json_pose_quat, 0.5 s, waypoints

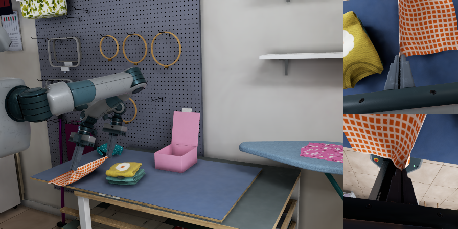R 362 -84 105, -45 7 -89, -3 -100 -6, 2. L 586 -117 104, -37 7 -93, 3 100 6, 1. Base. Camera -739 -1284 657, 85 49 -20, 49 -87 -4
{"right": {"position": [0.362, -0.084, 0.105], "rotation": [0.033, -0.972, 0.009, 0.232], "gripper": 0.002}, "left": {"position": [0.586, -0.117, 0.104], "rotation": [0.187, -0.011, -0.982, -0.032], "gripper": 0.001}, "base": [0.000, 0.000, 0.000]}

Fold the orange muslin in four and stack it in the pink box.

{"right": {"position": [0.362, -0.082, 0.106], "rotation": [0.029, -0.973, 0.010, 0.231], "gripper": 0.000}, "left": {"position": [0.585, -0.117, 0.105], "rotation": [0.186, -0.011, -0.982, -0.028], "gripper": 0.000}}
